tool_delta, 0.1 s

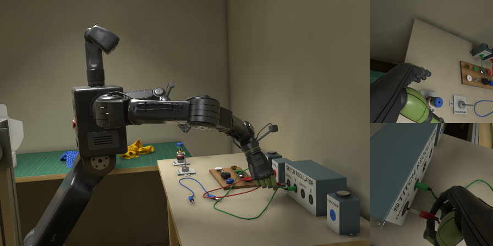R 289 436 1330, 36 89 27, 8 26 -96, 1, tips 17 35 106, 18 58 108, 7 45 61, -10 44 55, -22 42 50. L -44 278 1944, 3 51 -86, -83 -47 -30, 96, tips 15 12 123, 21 -106 124, 4 -106 125, -13 -107 122, -28 -104 102. Base. Camera 471, -1 14 99, 100 5 0

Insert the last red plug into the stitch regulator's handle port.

R505500502500500500499t503520488i504480488m500500501r499500499l500500500 L500500500 B500500500
